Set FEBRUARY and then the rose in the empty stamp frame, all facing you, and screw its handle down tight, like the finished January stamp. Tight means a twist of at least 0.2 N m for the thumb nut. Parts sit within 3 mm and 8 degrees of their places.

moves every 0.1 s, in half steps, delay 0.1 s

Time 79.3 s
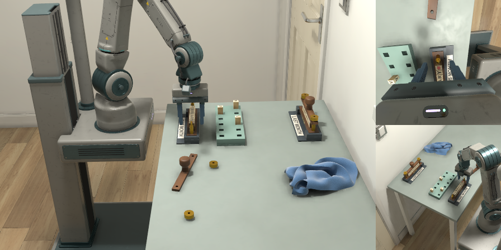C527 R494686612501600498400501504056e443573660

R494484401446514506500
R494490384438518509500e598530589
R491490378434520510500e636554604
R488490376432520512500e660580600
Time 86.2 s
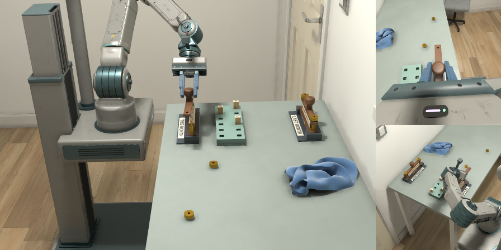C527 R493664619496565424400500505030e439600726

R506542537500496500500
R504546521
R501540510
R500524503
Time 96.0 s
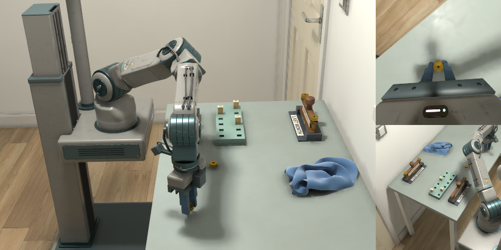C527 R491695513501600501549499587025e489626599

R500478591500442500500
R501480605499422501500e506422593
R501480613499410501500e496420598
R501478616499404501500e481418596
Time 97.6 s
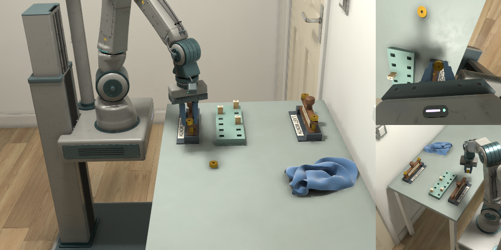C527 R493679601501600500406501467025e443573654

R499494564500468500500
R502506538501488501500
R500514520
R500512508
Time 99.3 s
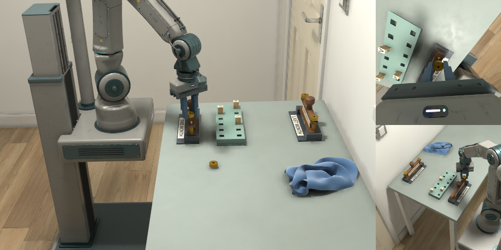C527 R493681613501600500415501448025e433572653

R503506492
R503506492
R503506492
R503506494
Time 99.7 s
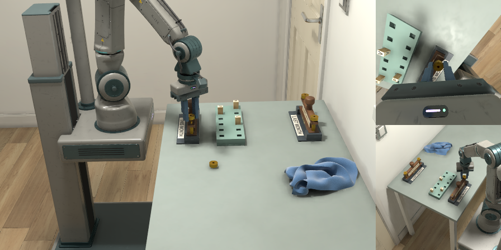C527 R494682611501600500415501448025e436572654

R503508497
R500510500
R500512500
R500510500
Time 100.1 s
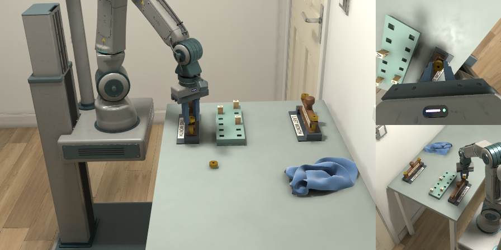C527 R494684611501600500415501448025e439572654

R500500500
hold
hold
hold
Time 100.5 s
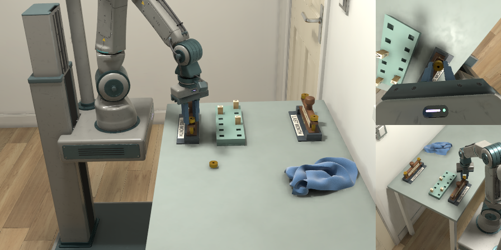C527 R494684611501600500415501448025e439572655

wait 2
R501500501500550500500
R501500501500600500500
R500500500500626500500
R500500500501628501500
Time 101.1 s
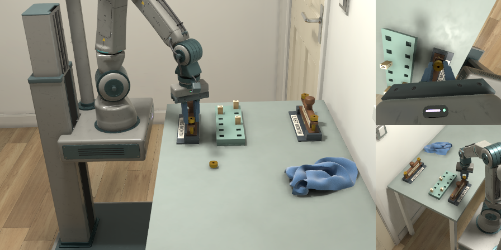C527 R494684611501600500403501478025e439572655

R500500500501628501500
R500500500501628501500
R500500500501628501500
R500500500501630501500
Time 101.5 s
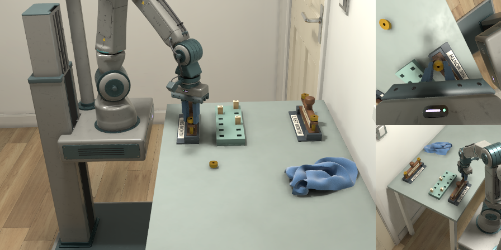C527 R494684611501600500421501562025e439572655

R500500500501630501500
R499500501501630501500
R499500501501628501500
R499500501501628501500e507500510
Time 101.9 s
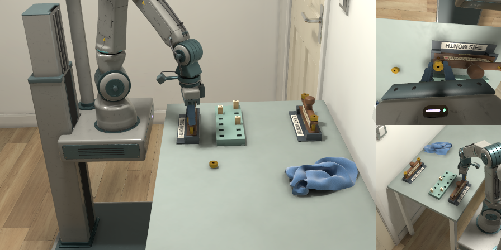C527 R494684610501600500500500600025e439572655

R500500503501628501500
R500500503501630501500
R499500504501630501500
R499500504501630501500
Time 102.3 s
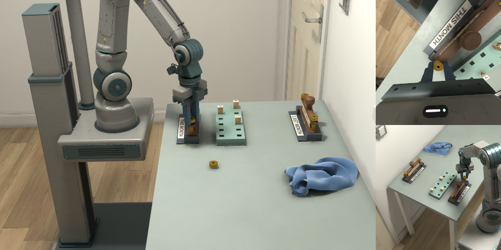C527 R494684610501600499578500563025e441573657

R499500504501628499500
R500500503501628499500e509502514
R499500504501628501500
R501500504501630501500
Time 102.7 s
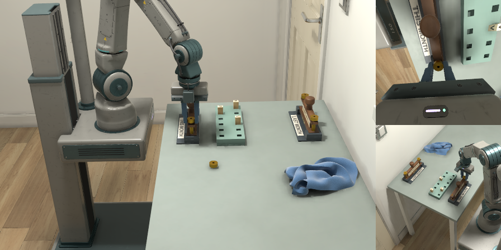C527 R494684610501600500598499478025e442573658

R500500503501630501500
R500502500500628500500
R501502501500628500500
R500502503500620500500
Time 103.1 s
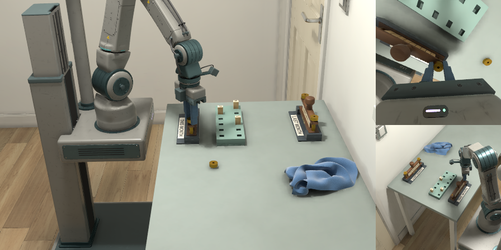C527 R494684610501600500543500410023e448574665

R500502503500580500500
hold
R499502501501506501500
hold
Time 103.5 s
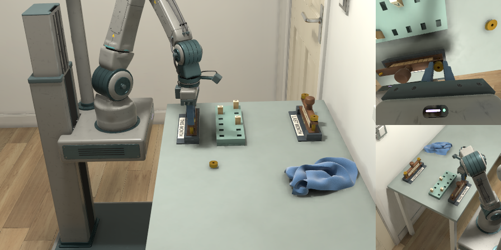C527 R494684610501600500487500401023e455577674

hold
hold
R500500500
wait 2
R500500500500500500500
R500500500500482500511
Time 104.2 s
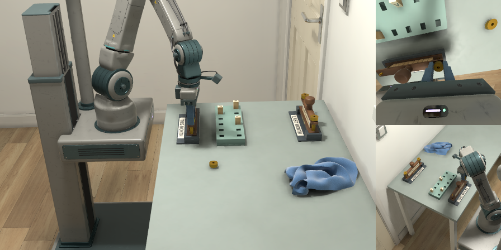C527 R494684610501600500487500401023e456577674

R499500501500436500500
R499500501500392500500
R499500501500374500500
R500500500500372500500
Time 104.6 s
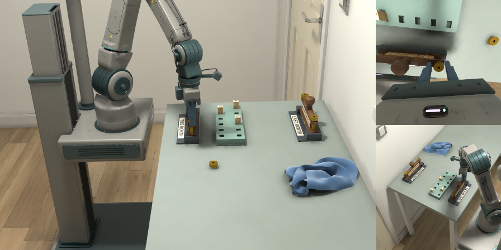C527 R494684611501600500526500403034e450575668

R500500500500372500500
R500500500501372499500
R500500500501372499500
R500500500500372500500
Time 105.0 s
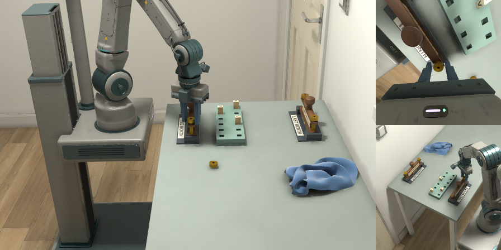C527 R494684611501600500592499460034e442573659

R500500500499370499500
R500500500499370499500
R500500500500372500500
R500500500500372500500
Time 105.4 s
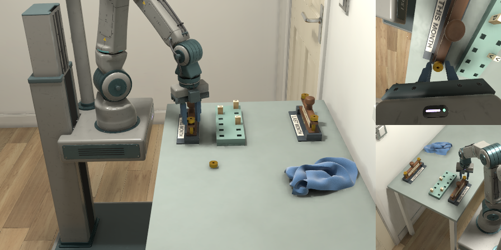C527 R494684611501600500588499547034e440573656

R500500500500372500500
R500500500500372500500
R500500500500372500500
R500500500500370500500
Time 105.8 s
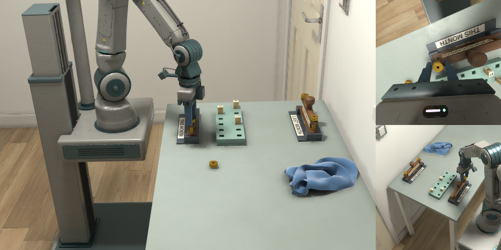C527 R494684611501600500519500598034e440573655

R500500500499370499500
R500500500499370499500
R500500500500372500500
R500500500500372500500
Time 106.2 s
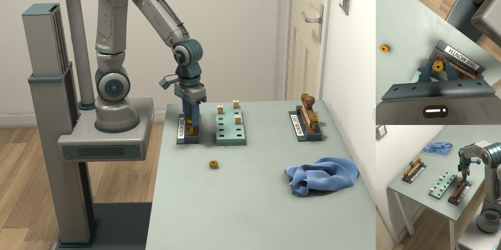C527 R494684611501600500434501575034e439572655

R500500500500372500500
R500500500499372499500
R500500500499372499500
R500500500500390500500
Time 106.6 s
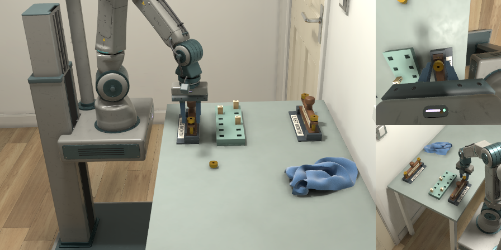C527 R494684611501600500400501496034e439572654

R499500499500436500500
R500500500500476500500
hold
hold
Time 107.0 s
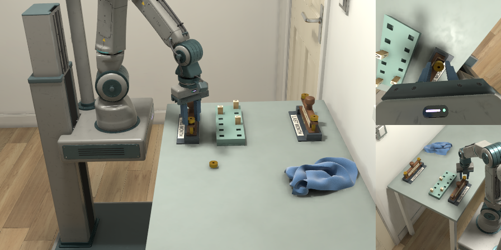C527 R494684611501600500415501448034e439572654

R500500500500552500466
R500500500500602500500
R500500500500628500500
R500500500500628500500e507500507
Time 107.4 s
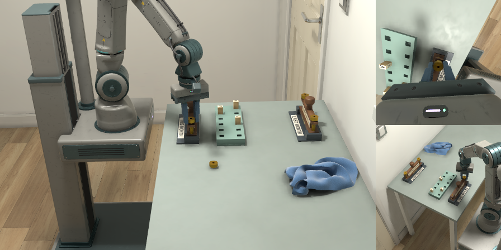C527 R494684611501600500402501478024e439572654

R500500500500628500500
R501500501500628500500
R500500500501630501500
R500500500501630501500
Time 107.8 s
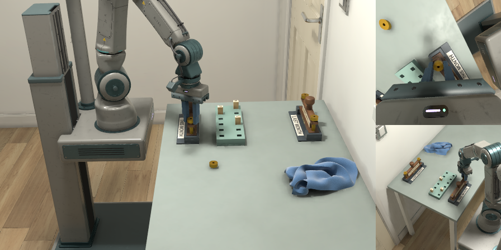C527 R494684611501600499422501562024e440572655

R500500500500628500500
R499500501500628500500
R499500501501628499500
R500500503501630501500
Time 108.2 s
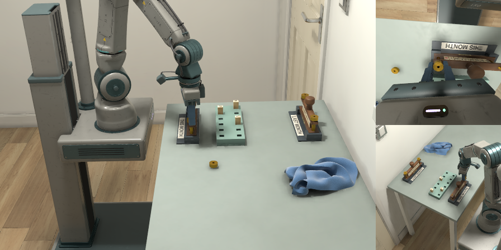C527 R494685610501600499500501600024e440572655

R500500503501630501500
R500500503501630501500
R499500504501628499500e504502510
R500500503501628499500
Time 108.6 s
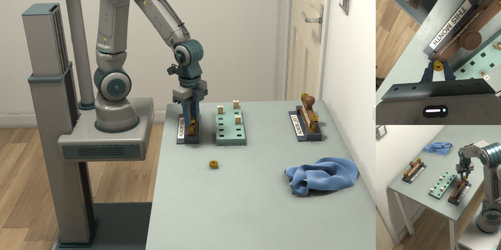C527 R494685610501600500578500562024e441572656

R500500503500628500500
R500500503501630501500
R500500503501630501500
R500500503500628500500
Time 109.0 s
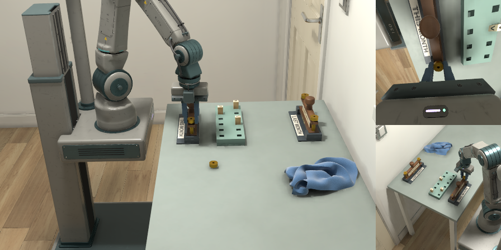C527 R494685610501600500597499478023e442573659

R500500503500628500500e526506534
R500502503501628499500
R501502501501630501500
R500502503501622501500
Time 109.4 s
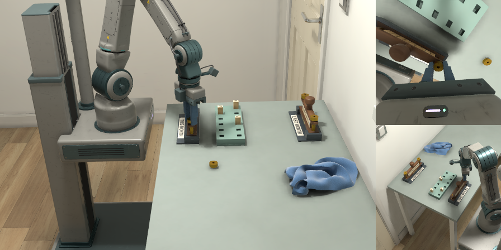C527 R494685610501600499543499410023e448574665

R500502503501580501500
hold
hold
hold
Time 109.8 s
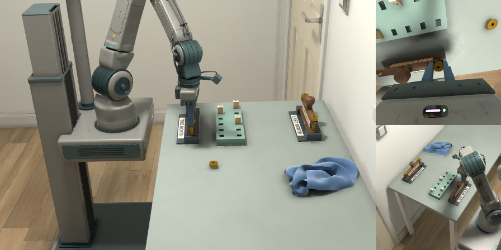C527 R494685610501600500487500401023e456577674

R500500500500500500500
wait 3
R499500501500448500511
R500500503500398500500
R500500500501372499500
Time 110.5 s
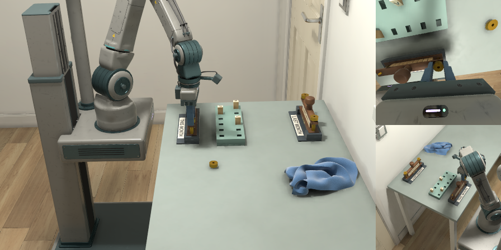C527 R494685611501600499497499400035e455577672

R501500499500372500500
R500500500500372500500
R500500500499372499500
R500500500500372500500
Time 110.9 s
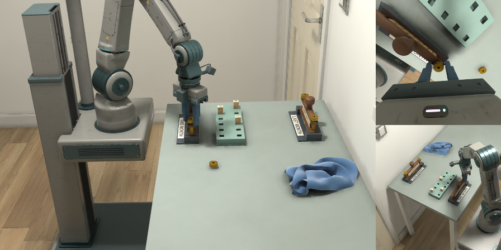C527 R494685611501600500576499435034e444573661

R500500500500372500500
R500500500500372500500
R500500500500372500500
R500500500500372500500
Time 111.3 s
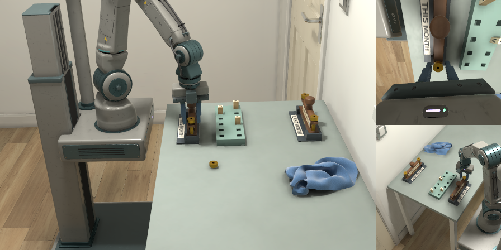C527 R494685611501600500598499519034e441573657

R500500500500372500500
R500500500500370500500
R500500500500370500500
R500500500500372500500
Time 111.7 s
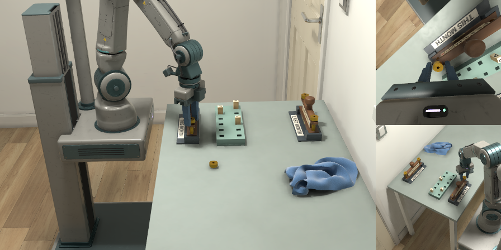C527 R494685611501600500546500589034e440573656

R499500499500372500500
R500500500500372500500
R500500500500370500500
R500500500499370499500
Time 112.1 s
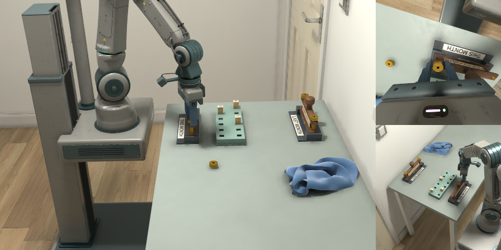C527 R494685611501600500459500591034e440572655

R500500500500372497500
R500500500501372499500
R500500500500372500500
R500500500500370500500
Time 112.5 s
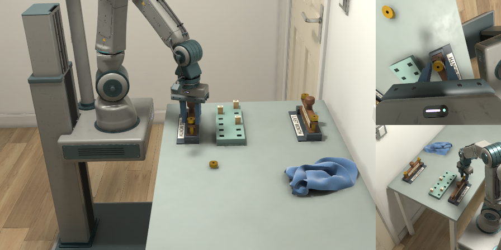C527 R494685611501600500403501525034e439572654

R500498500499380499500
R500498500500422500500
R500500500500468500500
hold
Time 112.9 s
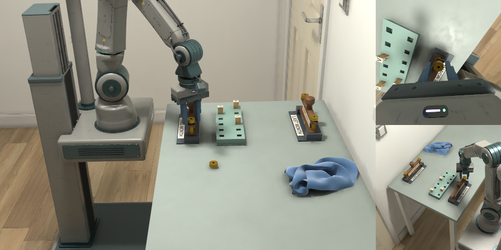C527 R494685611501600500413501450034e439572654

hold
hold
R500500500500550500466
R500500500500600500500
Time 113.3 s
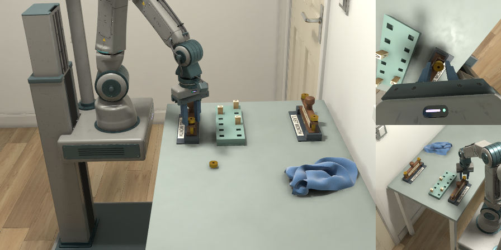C527 R494685611501600500415501448034e439572654

R500500500500626500500
R500500500500628500500e504500507
R500500500501630501500
R500500500501628501500
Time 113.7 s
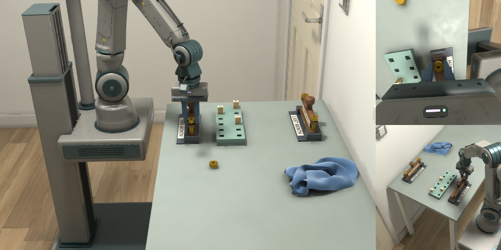C527 R494685610501600500402501522025e439572654

R499500501501628501500
R497500500500628500500
R499500501501630501500
R499500501501630501500
